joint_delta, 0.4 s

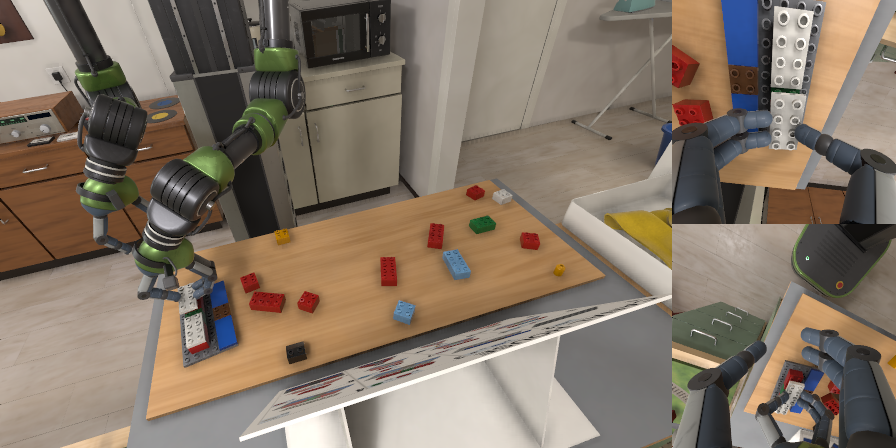R joints -26 -12 118 -39 -94 -110, 396 -145 123, 0 0 -100, -63 78 0, 37, tips 0 -28 146, 12 26 146, -12 27 147. L joints -25 11 82 34 -66 125, 509 -46 57, 0 -3 -100, 28 -96 3, 21, tips 0 19 129, 12 -19 130, -12 -19 131. Torso joints 771. Camera 941 230 547, -76 4 -64, 13 99 -9

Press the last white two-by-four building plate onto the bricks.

Rt500500500i500500500m500500500 L503499500501500497485t500495498i500504499m500504498
